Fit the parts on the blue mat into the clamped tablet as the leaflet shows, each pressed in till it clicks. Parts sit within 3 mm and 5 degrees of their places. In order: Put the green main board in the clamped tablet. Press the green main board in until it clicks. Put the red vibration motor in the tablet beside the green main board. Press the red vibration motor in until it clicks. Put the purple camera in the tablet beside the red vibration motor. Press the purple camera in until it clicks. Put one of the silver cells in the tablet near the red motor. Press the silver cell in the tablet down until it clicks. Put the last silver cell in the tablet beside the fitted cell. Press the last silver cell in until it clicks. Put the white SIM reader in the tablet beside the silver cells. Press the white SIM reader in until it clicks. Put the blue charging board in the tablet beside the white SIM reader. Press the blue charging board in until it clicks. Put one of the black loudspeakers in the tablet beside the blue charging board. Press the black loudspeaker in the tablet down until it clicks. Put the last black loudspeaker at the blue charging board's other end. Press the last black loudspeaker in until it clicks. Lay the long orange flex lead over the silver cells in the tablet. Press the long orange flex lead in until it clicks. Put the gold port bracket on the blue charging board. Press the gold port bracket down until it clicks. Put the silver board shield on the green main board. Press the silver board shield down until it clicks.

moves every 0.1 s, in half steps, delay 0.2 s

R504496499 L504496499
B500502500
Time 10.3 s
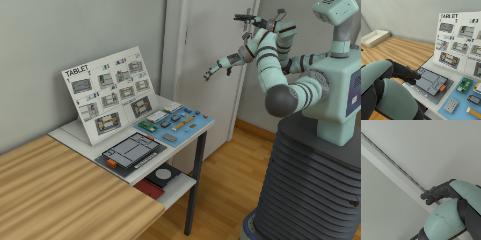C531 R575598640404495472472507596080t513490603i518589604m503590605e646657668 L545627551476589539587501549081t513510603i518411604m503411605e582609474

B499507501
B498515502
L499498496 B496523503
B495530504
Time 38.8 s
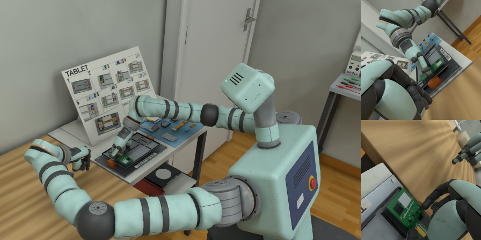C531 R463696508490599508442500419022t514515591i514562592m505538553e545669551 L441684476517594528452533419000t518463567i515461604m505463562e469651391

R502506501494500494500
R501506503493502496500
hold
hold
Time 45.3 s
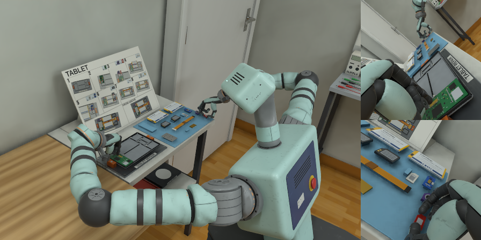C531 R547701601482595475419500559009t514523591i515553592m505537563e641637577 L461690506517595528452532419000t518463567i515462604m505463562e465657407

Rt500504498i501496497m500500497
Rm500500497 Li500499501
Ri500495498m500500497
Rt500504498m500500497
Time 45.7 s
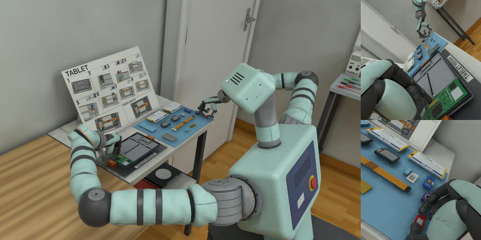C531 R547701601482595475419500559008t514523590i515553592m505537561e641637577 L461690506517595528452532419000t518463567i515461604m505463562e465657407

Ri501494498
Rm500500497
hold
R501492496 L487494489
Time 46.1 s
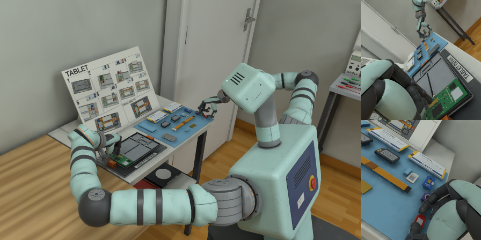C531 R547701601482595475419500559008t514524591i515553592m505537558e641637577 L461690506517595528452532419000t518463567i515461604m505463562e465657407

R498482493m500500498 L459488472
R488474486 L436484458
R473472472 L426482451
R457476459m500501498 L422482448
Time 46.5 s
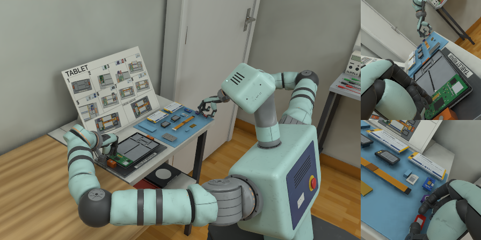C531 R546699600482595475419501558008t514524591i515553592m505537555e641637577 L455688502517595528452532419000t518463567i515461604m505463562e465656406

R445480449 L422482448
R435484441 L433482455
R429486435 L448486466
R424488429 L468490477
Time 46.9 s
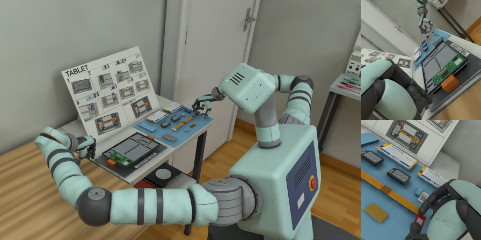C531 R537695593483595475419501559009t514524591i515553592m505538553e638645581 L440685492517594528452533419000t518463567i515461604m505463562e465654406

R424488429 L489494490
R424490429
R426492430
R426494430
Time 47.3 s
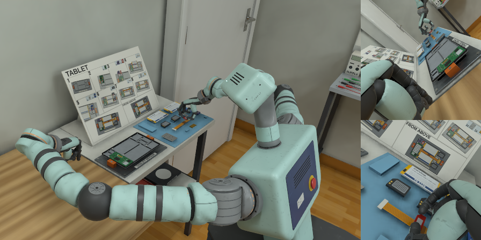C531 R520693578483595475419501559009t514524591i515553592m505538552e621659586 L432684487517595528452533419000t518463567i515461604m505463562e465653408

R424494431
R424494431
R426496430
R426498430
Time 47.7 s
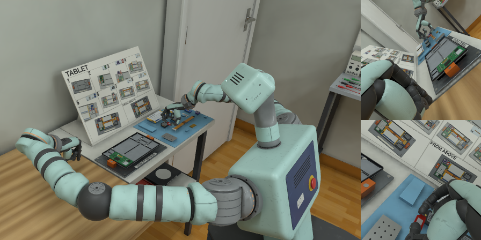C531 R503692562483595475419501559009t514524591i515553592m505538552e598666586 L432684487517595528452532419000t518463567i515461604m505463562e465653408

R425498432
R425498432
R425498432
R425500434
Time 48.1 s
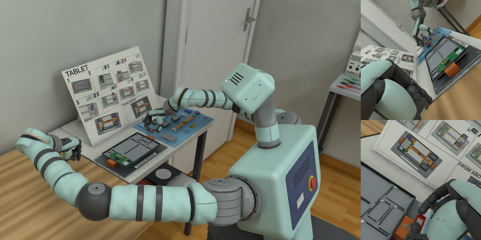C531 R484692545483595475419501558009t514524591i515553592m505538552e571668577 L432684487517595528452532419000t518463567i515461604m505463562e465653408

R427502434
R434504439
R441504447
R451506457 L504496499
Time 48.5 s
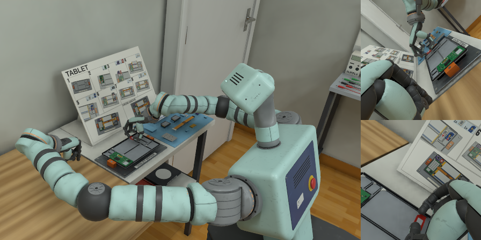C531 R468693531483595475419501558009t514524591i515553592m505538552e558668567 L432684487517595528452532419000t518463567i515461604m505463562e465653408

R461508464
R471508474
R481508481499498502500
R490506491
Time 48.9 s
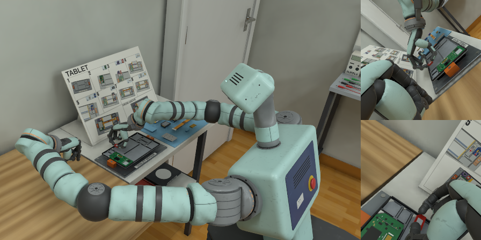C531 R456695520483595475419501558009t514524591i515553592m505538552e546668553 L431684487517595528452532419000t518463567i515461604m505463562e465653408

R499502497
hold
hold
hold
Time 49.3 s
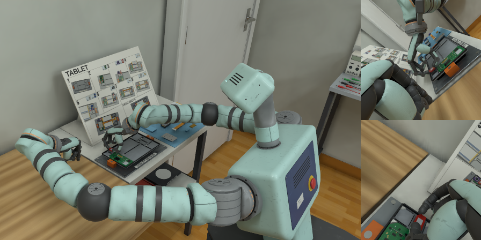C531 R453697518483595475418500558009t514524591i515553592m505538552e545668552 L431684487517595528452532419000t518463567i515461604m505463562e465653408

hold
R503496503
hold
R503496503
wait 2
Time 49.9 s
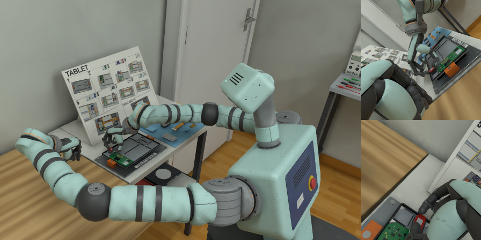C531 R453697518483595475418500558009t514524591i515553592m505538552e545668552 L431684487517595528452532419000t518463567i515461604m505463562e465653408

hold
R504502499500502500500
R504504499499502502500
R503504499501502503500
R502504501
hold
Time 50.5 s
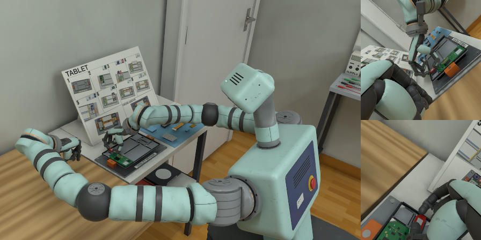C531 R453697518482595475419500558009t514524591i515553592m505538552e545669552 L431684487517595528452532419000t518463567i515461604m505463562e465653408

hold
hold
Rt500502499i501497499
R504496501t500501500i500500501 L506496502
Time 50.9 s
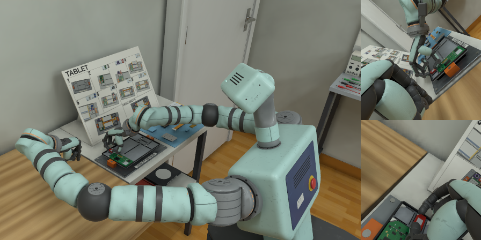C531 R453698518481595476419499559009t514524591i515553592m505538552e545669552 L432684487517595528452532419000t518463567i515461604m505463562e465653408

R504494499t500499500i500501500 L513496513
R504490501t500498500i500502500 L519498525
R511480510t499497500i499504500 L528500538
R525470521t500498500i499504500m500499504 L534500545
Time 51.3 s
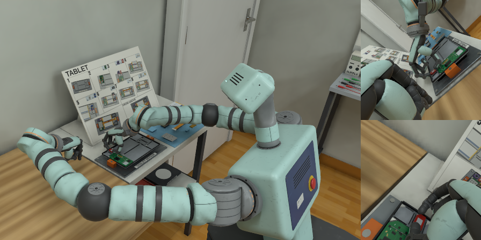C531 R453698518481595476419499559009t514523591i515553592m505538552e545669552 L433684489517595528452532419000t518463567i515461604m505463562e465653409

R543468541m500498506 L539500548
R559474559i500501499m500499506 L538500550
R568482568t500501500m500500505 L536502550
R571486573498498499500m500501504e568498564 L536504550
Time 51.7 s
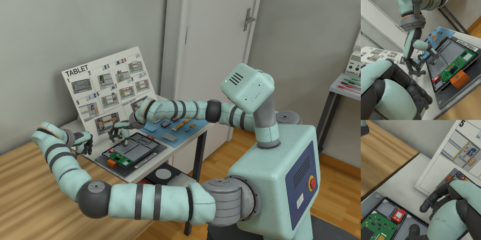C531 R460693525481595476419499559013t514521591i514557592m505536557e549668558 L439685499517595527452532419000t518463567i515461604m505463562e464654412

R573488574 L537506548
R573490574m500500502 L537508548
R573492574 L534510545
R573494574 L529512539
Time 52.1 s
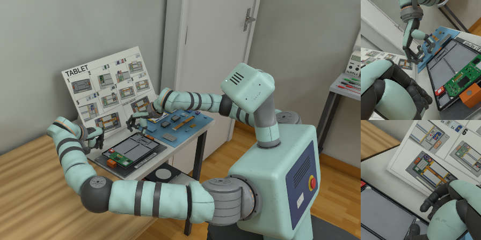C531 R475690541481595475419499558012t514522591i514557591m505537561e564668572 L447687510517595527452532419000t518463567i515461604m505463562e464656417

R573496574 L523516526
R573496574 L516518516
R571496573 L508520507
R571498573498500499500 L504520501
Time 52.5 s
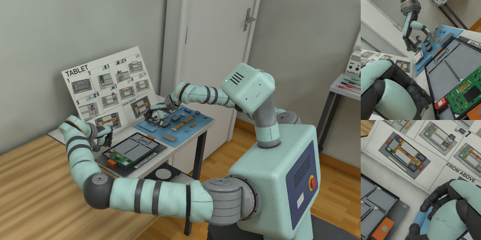C531 R490690558481595475419499558012t514522591i514557591m505536562e583667582 L452691518517595527452532419000t518463567i515461604m505463562e465658423

R571500573 L501518498
R571500571 L501516496
R571500571501498498500 L503514497
R571504573 L503520499
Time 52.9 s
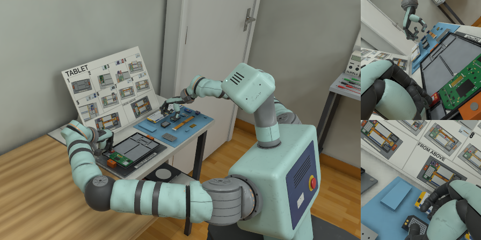C531 R506690575481595474419500558012t514522591i514557591m505536562e603665587 L453695519517595528452532419000t518463567i515461604m505463562e465661424

R569506573 L501524498i499498501
R567508572498500499500 L501526498i500499500
R565510572 Li500498501
R562510568 L502524501i500499500
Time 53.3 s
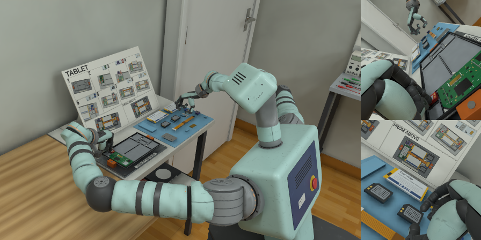C531 R524691593481595473418500557012t514522591i514557591m505536562e625658586 L453695518517594529452533419000t518463567i514459605m505463562e465662424

R552512559 L502510501
R543512548 L502490501i500501500
R531512533 L497472495i500502499
R523510520 L494456486
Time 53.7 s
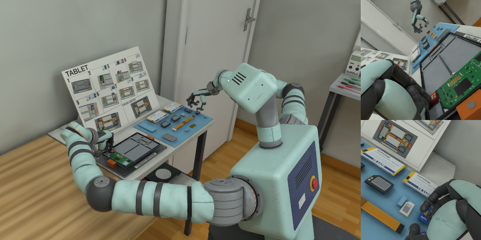C531 R535695605482595473418500557012t514522591i514557591m505536562e632654584 L453695518517594528452533419000t518463567i514459605m505463562e465662424

R515504505 L498466487i500501500
L502484492
R501498498
hold
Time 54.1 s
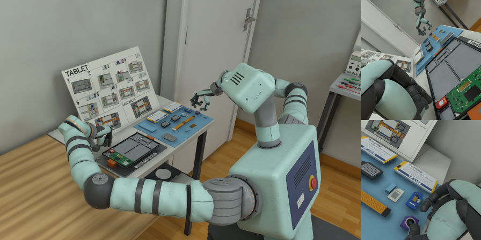C531 R539697609482595473418500557012t514522591i514557591m505536562e636653582 L452689517516595528452532419000t518463567i514460605m505463562e464658423

hold
hold
R502496494 L501498496
L499498496
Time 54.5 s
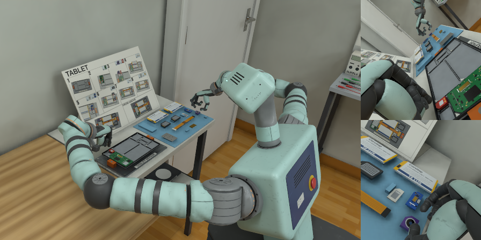C531 R538697609482595473418501557012t514522591i514557591m505536562e636653582 L451689517517595528452532419000t518463567i514460605m505463562e465658422

R501498496
R501498496
hold
hold
R498504493
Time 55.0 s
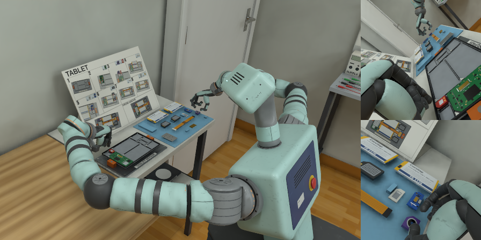C531 R538697609482595473418501557012t514522591i514557591m505536562e636653582 L451689517517595528452532419000t518463567i514460605m505463562e465658422

R495514488502498501500
R495514490
R499510496
R501504498
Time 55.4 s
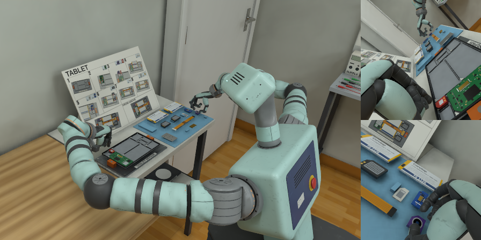C531 R537699607482595474418500557012t514522591i514557591m505536562e635654583 L451689517517595528452532419000t518463567i514460605m505463562e465658422

R503500499
hold
hold
Rt500503499i500498500
Rt500505499i500495500
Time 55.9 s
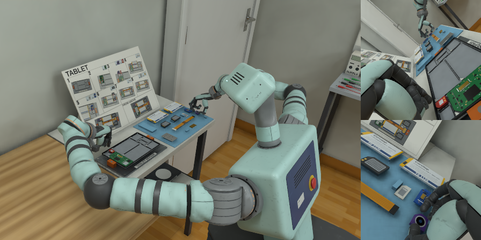C531 R537701607482595474418500557012t514522591i514557591m505536562e635655583 L451689517517595528452532419000t518463567i514460605m505463562e465658422

Rt500504500
Rt500503500i500495500
Rt500499499i500499499
Rt501502498i501497498m500500498
Rt501503498i501496498m500500497
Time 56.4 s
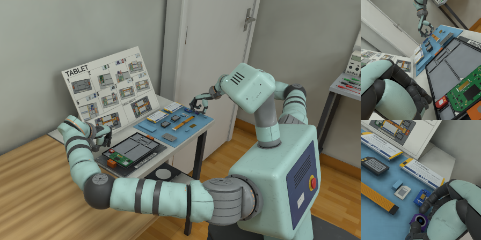C531 R537701607482595474418500557008t514525591i515554592m505536562e635655583 L451689517517595528452532419000t518463567i514460605m505463562e465658422

Rt501505499
Ri500496499m500500497
Rt500505498m500500497
Ri501495498
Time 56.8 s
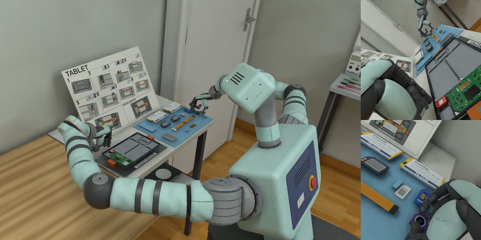C531 R537701607482595474418500557008t515524590i515553591m505536560e635655583 L451689517517595528452532419000t518463567i514460605m505463562e465658422

R501496496m500500497 L498498493
R497486495 L485494474
R493474489 L470488450
R481472475m500500498 L460484435
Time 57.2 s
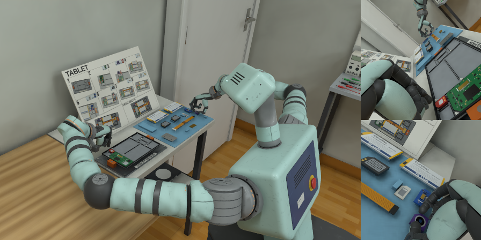C531 R537701607482595474418500557008t515524590i515553592m505536556e635655583 L451690516517595528452532419000t518463567i514460605m505463562e464658422

R467476460 L454484426
R452480447 L451484423
R443482435m500501499 L451484425
R435484427 L454486428
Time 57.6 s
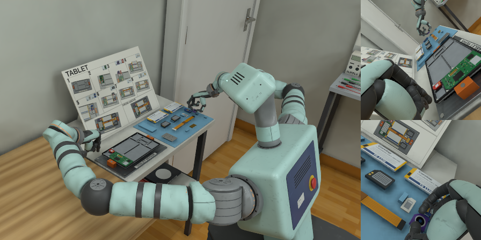C531 R533696603482595474418500557008t515524590i515553592m506537554e632655584 L442687503516595528452532419000t518463567i514460605m505463562e464656414

R432486423 L458486434
R430488423 L467488445
R429490420 L476490458
R429492420 L488494477
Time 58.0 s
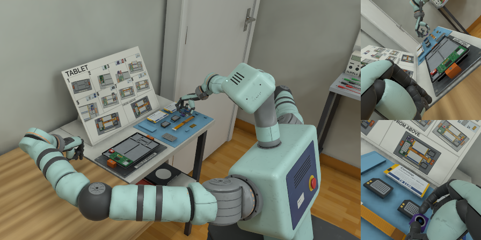C531 R519693587482595474418500557008t515524590i515553592m505537553e620660586 L432684488517595528452533419000t518463567i514460605m505463562e465653409

R430492423
R430492423
R430494423
R431496421500502500500
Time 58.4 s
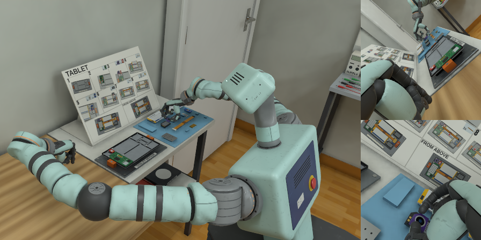C531 R502692570482595474418500557008t515524590i515553592m505537553e601665586 L428684482517595528452532419000t518463567i514460605m505463562e465652408

R431496421
R430496423
R430498423
R430500423
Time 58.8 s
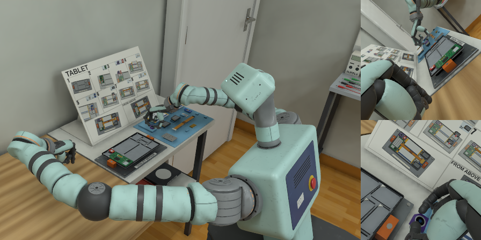C531 R486692553483595474418501558008t515524590i515553592m505537553e580667581 L428684482517595528452532419000t518463567i514460605m505463562e465652408

R430500423
R432500423
R435502427
R441504435
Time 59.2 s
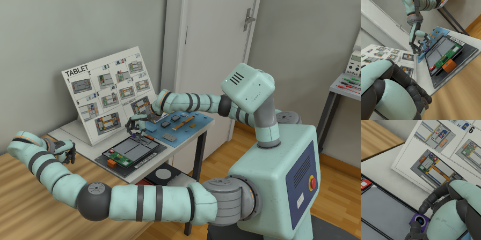C531 R470692535483595474418501557008t515524590i515553592m505537553e561668569 L428684482517595528452532419000t518463567i514460605m505463562e465652408

R449504444
R458504453
R467508464
R478510476
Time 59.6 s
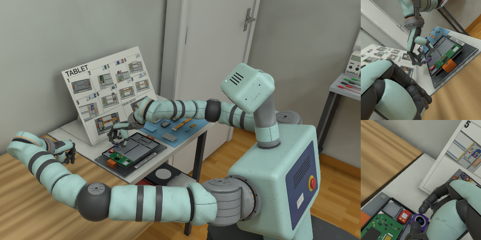C531 R456693520483595474418501557008t515524590i515553592m505537553e547667555 L428684482517595528452532419000t518463567i514460605m505463562e465652408

R487508483
R494504492
hold
hold
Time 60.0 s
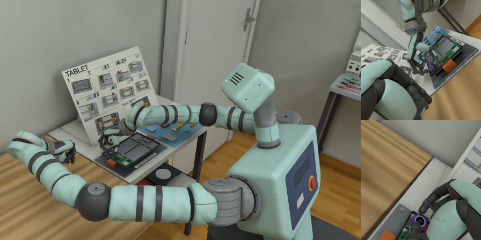C531 R450696513483595474418501557008t515524590i515553592m505537553e542667547 L428684482517595528452532419000t518463567i514460605m505463562e465652408

hold
R504496499
hold
L506496502
hold
L506496502
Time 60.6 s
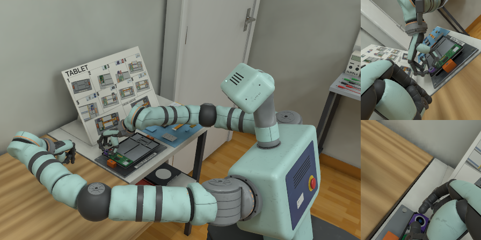C531 R450696513482595474418500558008t515524590i515553592m505537553e542667547 L428684482517595528452532419000t518463567i514460605m505463562e465652408

hold
hold
R503500503499498502500
R504504506497494501500
R505504504
